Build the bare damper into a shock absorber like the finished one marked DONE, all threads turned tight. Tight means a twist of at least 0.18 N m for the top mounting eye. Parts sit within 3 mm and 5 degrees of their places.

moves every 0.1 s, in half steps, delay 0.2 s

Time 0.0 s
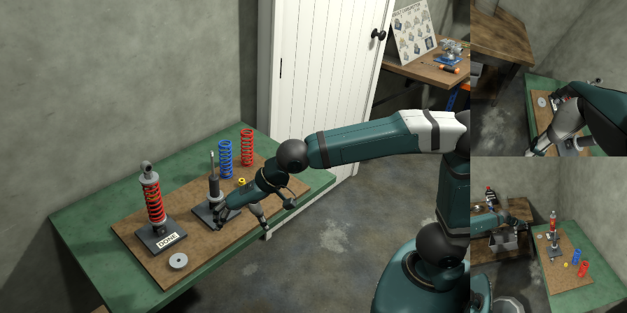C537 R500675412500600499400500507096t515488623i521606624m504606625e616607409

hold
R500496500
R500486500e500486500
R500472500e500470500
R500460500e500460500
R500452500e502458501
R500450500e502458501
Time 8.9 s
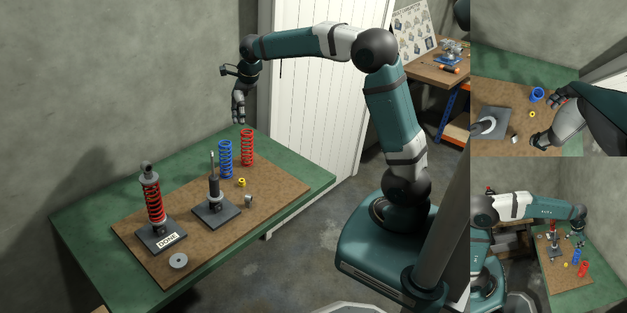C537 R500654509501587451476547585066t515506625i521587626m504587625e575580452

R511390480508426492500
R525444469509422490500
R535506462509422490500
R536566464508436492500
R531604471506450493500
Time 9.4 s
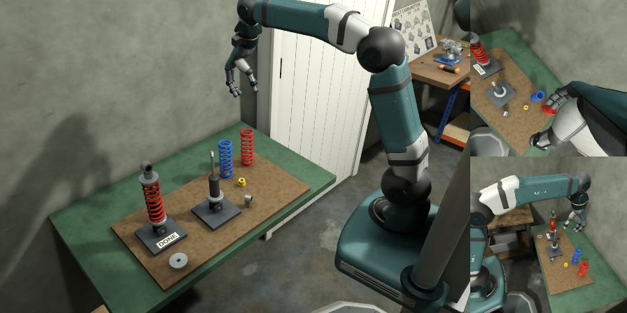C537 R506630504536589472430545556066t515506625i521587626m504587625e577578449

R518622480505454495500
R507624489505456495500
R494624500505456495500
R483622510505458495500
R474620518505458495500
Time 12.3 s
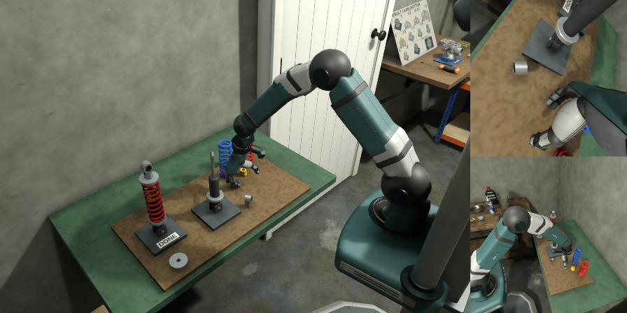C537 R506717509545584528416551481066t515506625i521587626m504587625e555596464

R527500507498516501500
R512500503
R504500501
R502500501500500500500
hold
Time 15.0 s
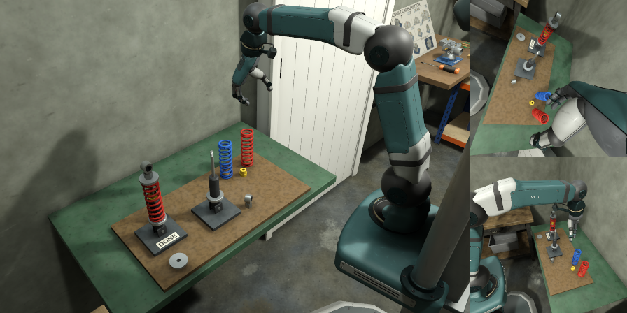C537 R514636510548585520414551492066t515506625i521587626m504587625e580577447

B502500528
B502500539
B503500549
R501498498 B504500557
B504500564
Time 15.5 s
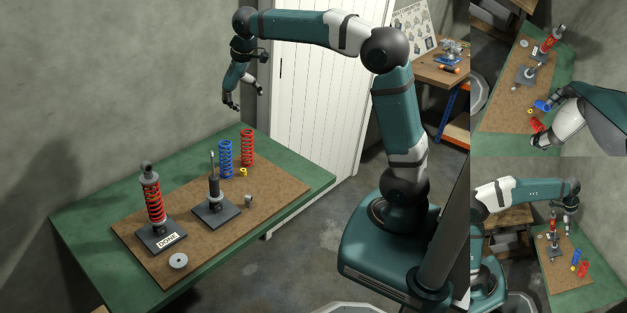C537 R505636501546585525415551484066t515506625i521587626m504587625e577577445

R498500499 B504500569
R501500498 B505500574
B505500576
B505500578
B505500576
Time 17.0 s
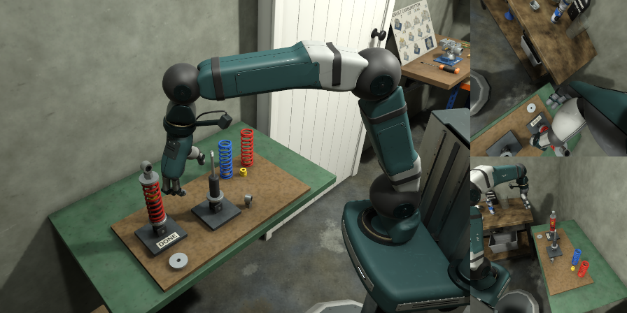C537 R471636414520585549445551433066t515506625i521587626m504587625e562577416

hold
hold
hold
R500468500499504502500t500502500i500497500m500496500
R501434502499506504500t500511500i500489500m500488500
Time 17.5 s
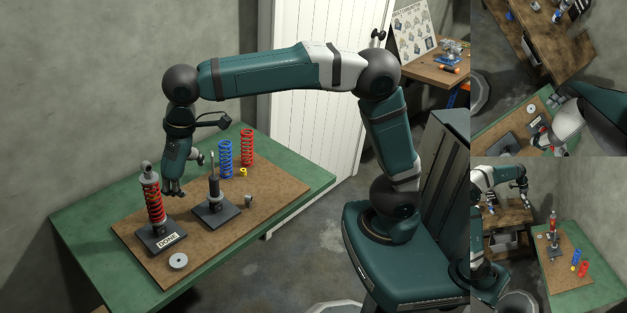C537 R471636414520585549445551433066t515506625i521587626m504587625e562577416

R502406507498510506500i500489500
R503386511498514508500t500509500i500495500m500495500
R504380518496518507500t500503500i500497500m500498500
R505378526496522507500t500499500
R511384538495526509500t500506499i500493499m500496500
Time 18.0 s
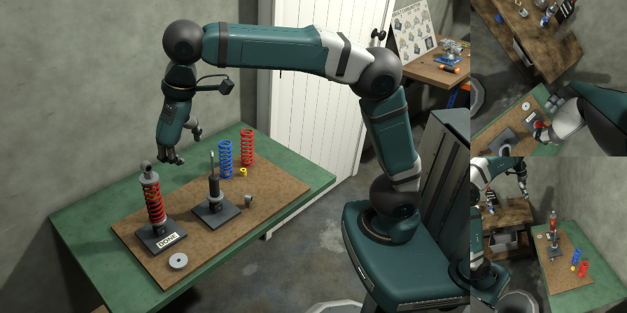C537 R472610416520587544435545439044t515517625i521577626m504577625e562577417

R515390554495532511500t500500499i500499500m499500500
R521406576494540513500t500501500m500501500
R526430598494546515500m500501500
R530466614494548515500
R534500621494548513500
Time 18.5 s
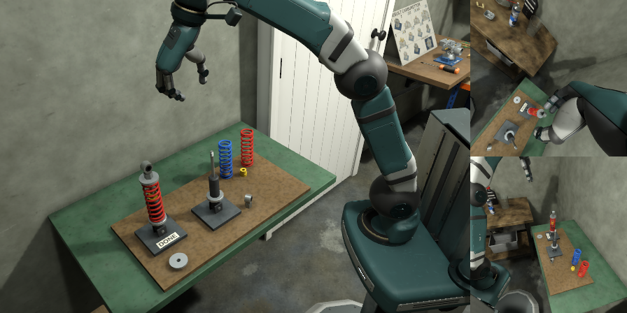C537 R475584429522591534416535459041t515518624i521575626m504576625e558579420

R534528621497546512500
R533546618497544512500
R532560614497540510500
R531570608499538510500
R530576603499536510500
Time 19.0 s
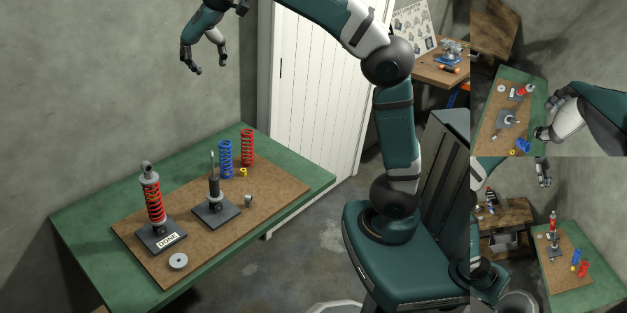C537 R485591462523595519403523502041t515519625i521575626m504575625e574574425

R531578601500534508500
R530582597500532508500
R529590593500530508500
R528594588502530509500
R527596584501528511500
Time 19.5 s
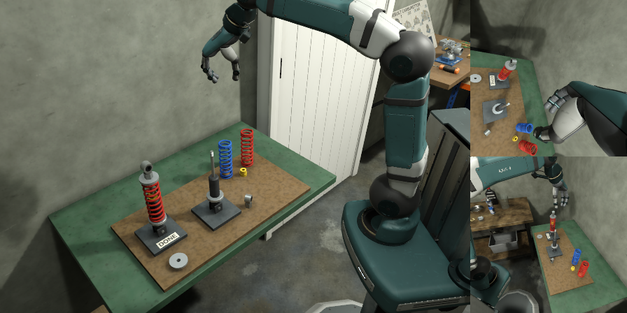C537 R492612487520597510407516533041t515519625i521575626m504575625e581573426

R525602577501526511500
R524606573501526511500
R524610566501524511500
R521612560501522511500
R519614553501520511500
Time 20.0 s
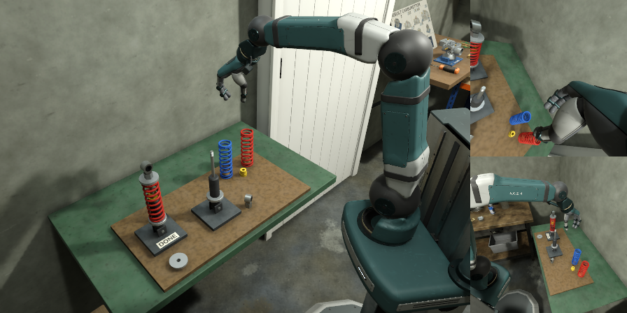C537 R497640507512599506417507555041t515519625i521575626m504575625e580573429

R517618546501518511500
R516622540501518511500
R515622535501516511500
R511624528501514511500
R509626521501514511500
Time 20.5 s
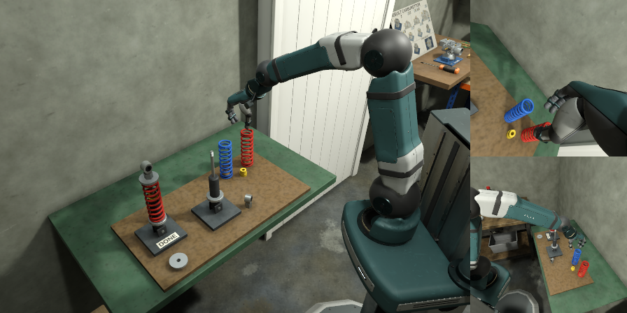C537 R501671518504600505428499569041t515519625i521575626m504575625e573577440

R509626515501512511500
R508620510502510509500
R505598505502508509500
R504572501
R502542499501502502500
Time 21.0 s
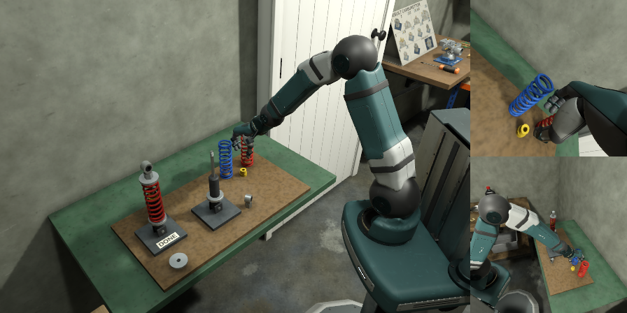C537 R502701522496600506436493576041t515519625i521575626m504575625e564584452

R500518500
R500506500
hold
hold
hold
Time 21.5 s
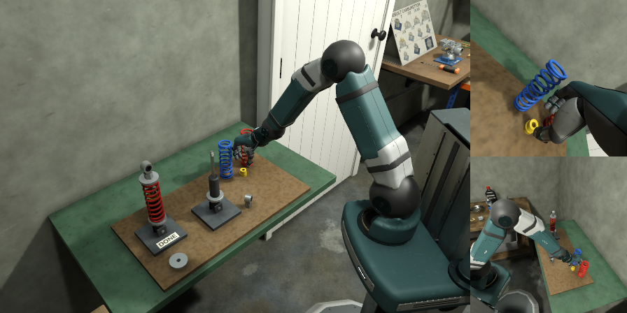C537 R502709522494600507437491577041t515519625i521575626m504575625e560588458

hold
R500466500
R500430500
R501398498
R500380500
R500372500
R500370500
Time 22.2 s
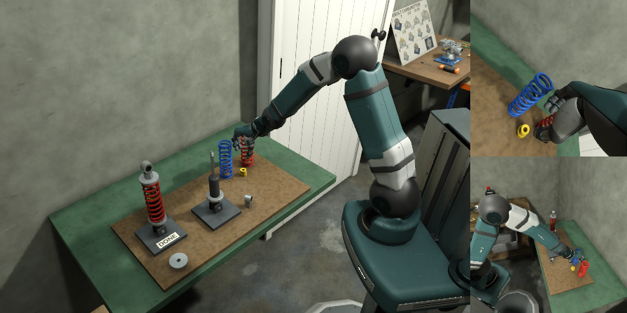C537 R502695522494600507437491577041t515519625i521575626m504575625e566583451

R500372500
R500372500
R500374500
R500378500
R500396500
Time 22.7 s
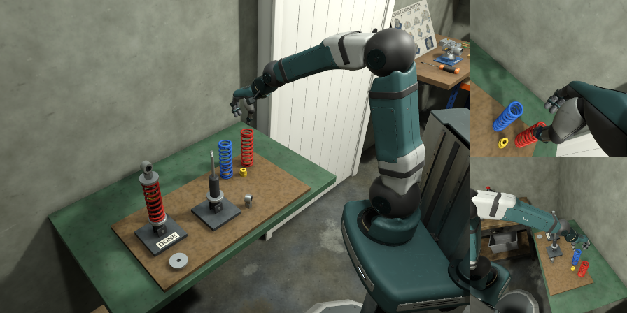C537 R503656522494600507437491577041t515519625i521575626m504575625e579574434

R500426500
R498460501
hold
hold
R500502500
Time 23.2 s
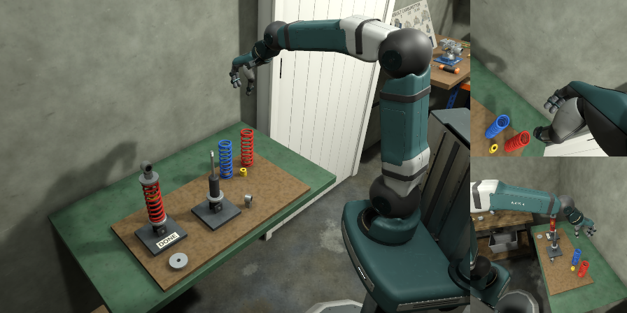C537 R503636522495600507437491577041t515519625i521575626m504575625e582573431

B501500500
B508500500
B518500500
B522500501
B515500501
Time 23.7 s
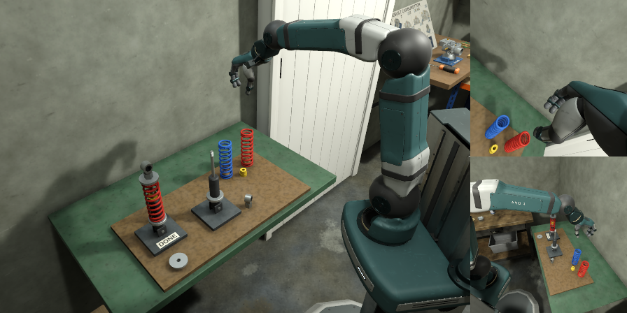C537 R502635522494600507437491577041t515519625i521575626m504575625e580573431

hold
hold
hold
hold
hold
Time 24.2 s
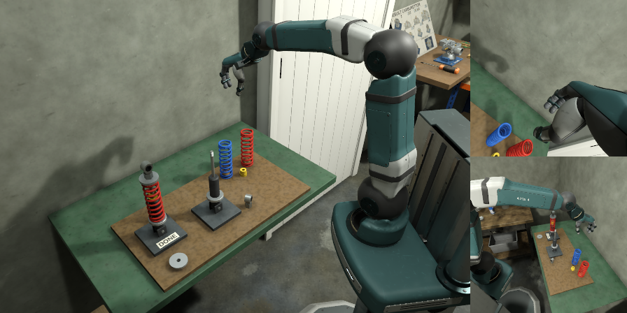C537 R495635521494600507437491577041t515519625i521575626m504575625e574573430

hold
R512528493
R522562487500502500500
R529586483498504499500
R532602482
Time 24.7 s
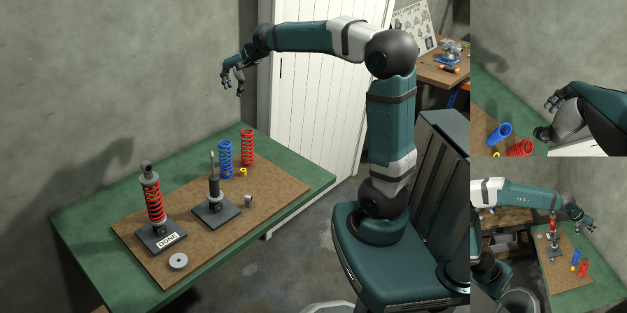C537 R497640520495600507437491577041t515519625i521575626m504575625e575573429

R529610485498502499500
R526608488498502499500
R523608492500502500500
R519608493500502500500
R512606495
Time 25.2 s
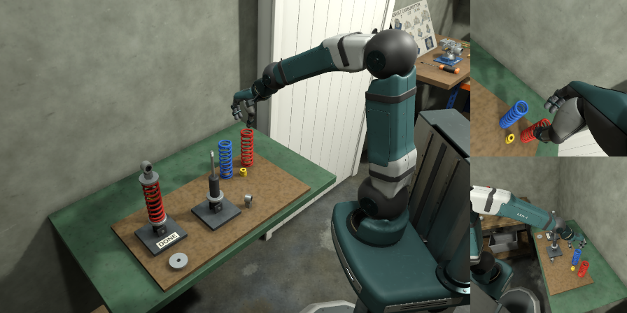C537 R504668516495600506440493579041t515519625i521575626m504575625e573574433

R507604498
R504600501
R503598503
R499584504500500500500
R499566504
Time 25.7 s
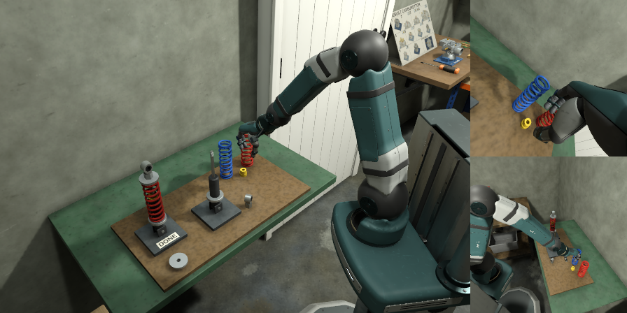C537 R507697516496600506440493580041t515519625i521575626m504575625e562580448

R499538502
R500516500
R500504500
R500502500
hold
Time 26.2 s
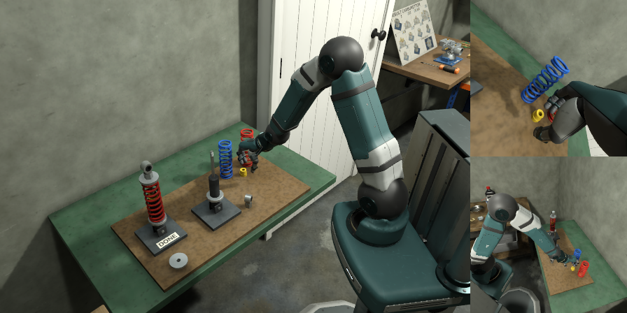C537 R506710516496600506440493580041t515519625i521575626m504575625e557585454

hold
hold
R491506512
R483514524
R483518526
R486520523
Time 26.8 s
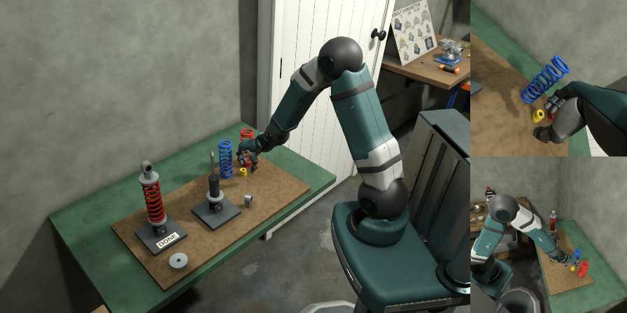C537 R505711518496600506440493580041t515519625i521575626m504575625e555587457

R490522516
R493526511
R497528505
R500526500
R500516500
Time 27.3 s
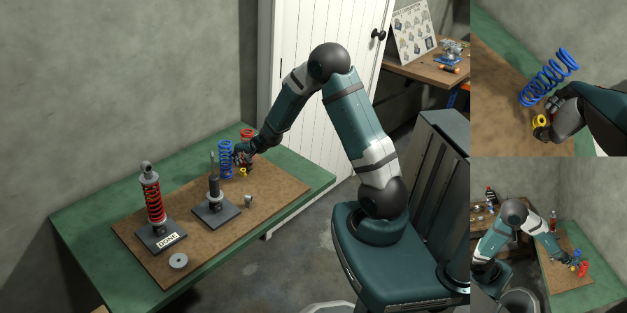C537 R502717523496600506440493580041t515519625i521575626m504575625e551592462

hold
hold
hold
Rt500513500i500487500m500488500
hold
Rt500511500i500493500m500489500
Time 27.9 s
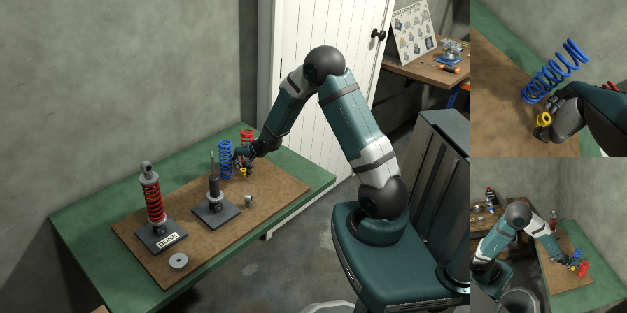C537 R502720523496600506440493580040t515519625i521575626m504575625e551593463

Ri500496500
Rt500502499i500496499m500499499
Rt500506498i500493498m500499499
Rt500505498i500495498
Rt500507498i500495499m500497499
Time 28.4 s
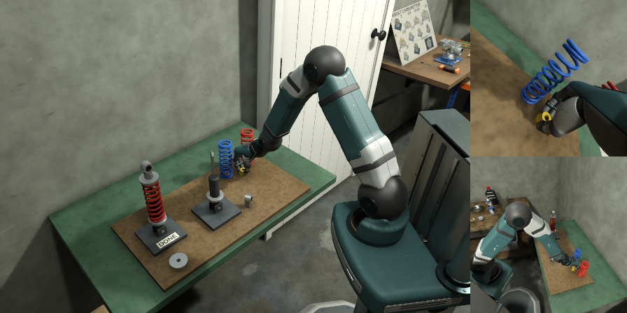C537 R502720523496600506440493580017t515531625i521562626m504563625e551593463

hold
hold
R506482491
R513462483
R522454471
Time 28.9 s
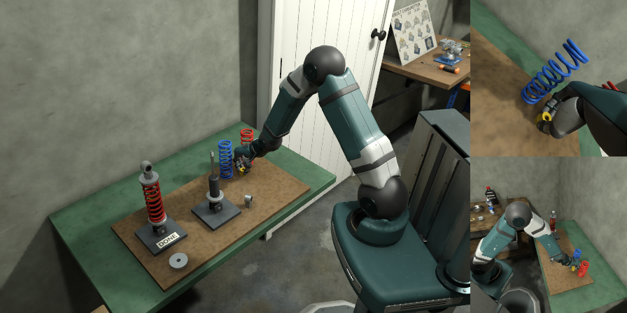C537 R502720523496600506440493580015t515531624i521561625m504563625e551592462

R529452462
R523434467
R517412476
R510396486498500499500t501508498i499495498
R502388494t501509497i499494498
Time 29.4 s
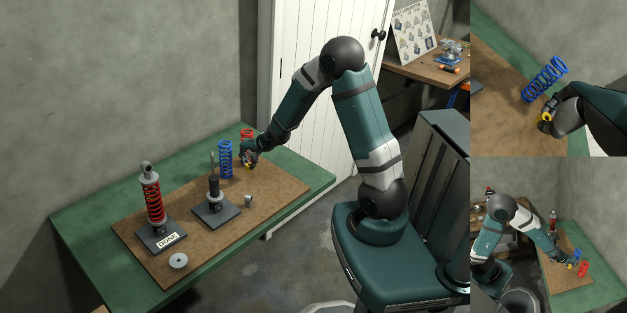C537 R507707515496600506440492580015t515531624i521561625m504563625e559583452

R490386489498498499500t501510497m501497499
R481388476500494500500
R470398459500488500500t501507498i500495498
R457408445500484500500t501506499i500496499
R446424432498480499500t501507498i500495499m500497499
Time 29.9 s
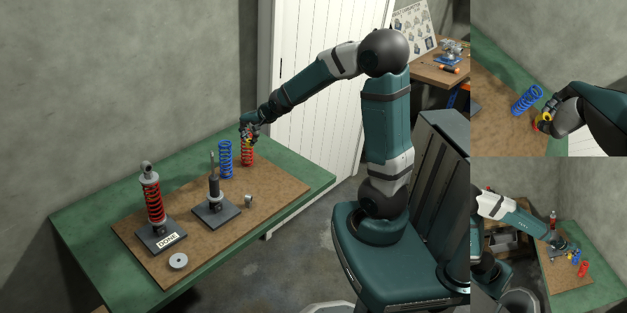C537 R507677511495600506439493579015t515532624i521561625m504563625e573574432

R438434423498476499500t501509498
R433444416500474500500t501510497i499494498
R432450414500474500500
R431456411498474499500
R432464414498476501500
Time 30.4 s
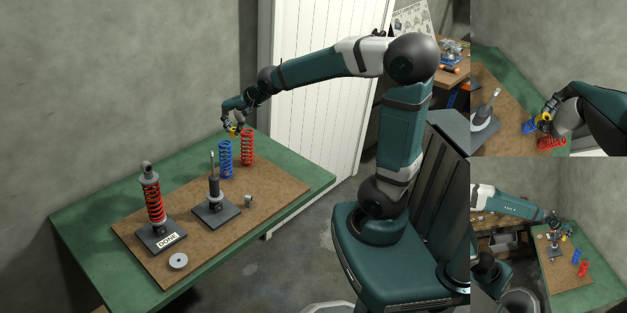C537 R493656493495600505424493565015t516532624i521561626m504563625e581572420

R447494434499482502500
R466520456499488502500
R481524476t500507498i500495498
R492514492t500505499i500496499m500498499
R497506497
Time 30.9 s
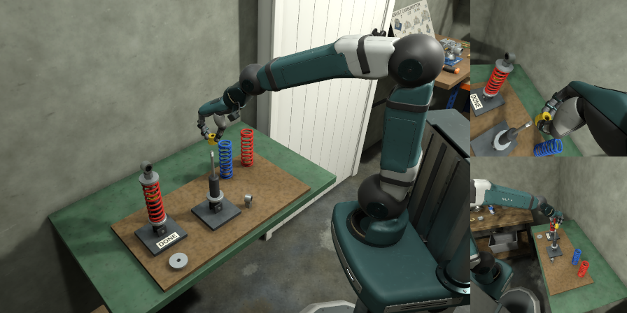C537 R479651474494600504413493549014t516532624i521561625m504563625e581572419

hold
R499502498
hold
R500500500
hold
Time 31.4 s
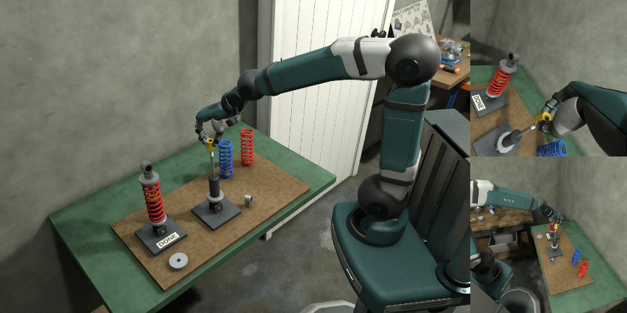C537 R478653473493600503413493549015t516531624i521561625m504563625e581572420

hold
R502508501498502499500
R504516501496504499500
R501518502496504499500
R502518501
R500520500
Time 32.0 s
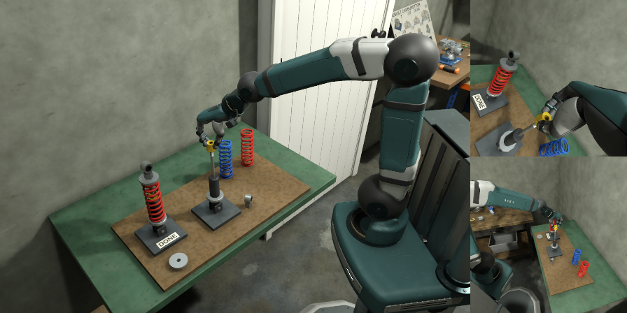C537 R478655473494600502414494551015t516531624i521561625m504563625e580572420

R500526500
R500546500
R500566500
R500574500
R500572500
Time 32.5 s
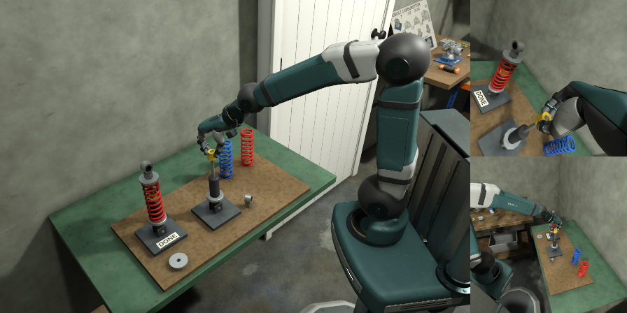C537 R479666473494600501414494552015t516531624i521561625m504563625e575572423

R500556500
R500540500
R500522500
hold
hold
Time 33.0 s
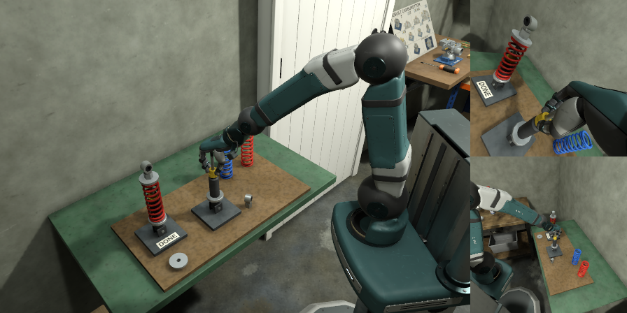C537 R478680473494600501414494551015t516531624i521561625m504563625e568574427

R500500500
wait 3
Rt500503499i500498499m500499500
Rt499500500i500499500m500499500
Rt500498500i500502500m500502500
Rt500496500i500504500m500505500
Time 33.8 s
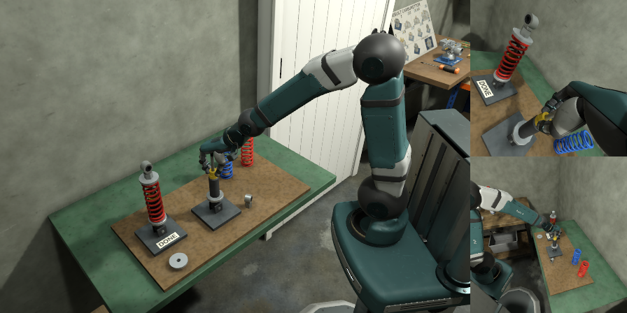C537 R479680473494600501414494551016t515531624i521561625m504563625e568574427

Rt500493500i500510500m500508500
Rm500506500
Ri500505500m500503500
Rt500499500
hold
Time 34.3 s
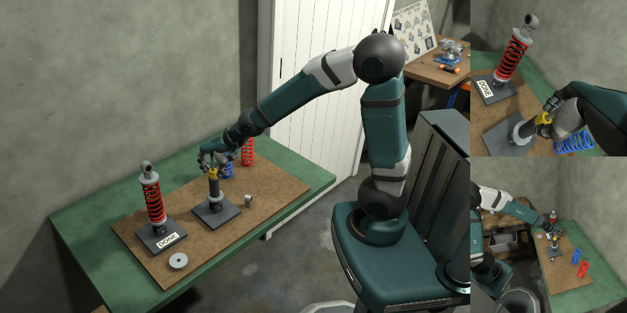C537 R478680473494600501414494551031t515524624i521570626m504570625e568574427

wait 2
R504472507500502500500t500488500i500512500m500512500
R509446521500506500500t500484500i500516500m500516500
R524452556499514498500m500513500
R537472593499522498500
R543490611499526498500
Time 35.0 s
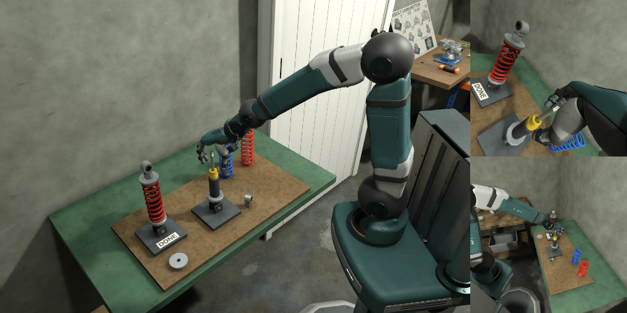C537 R480673477494600501416494554056t515511625i521583626m504583625e571573425

R548502616499526496500
R550508617501524496500
R551508619501524498500
R553508620501524498500
R553508620501522498500
